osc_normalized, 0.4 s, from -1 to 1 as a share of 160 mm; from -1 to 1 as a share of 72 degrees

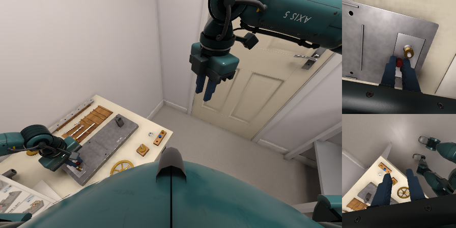R 395 -93 343, -1 1 -100, -88 -47 1, 28. L 301 395 44, 0 -1 -100, -85 52 -1, 12. Base. Head 0 50. Camera 106 0 593, 64 0 -77, 0 -100 0

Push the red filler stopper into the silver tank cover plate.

[0.000, 0.000, 0.000, 0.000, 0.000, 0.000, 0.50, -0.002, 0.000, -0.020, 0.000, 0.000, 0.000, 0.99, 0.000, 0.000, 0.000, 0.000, 0.000]
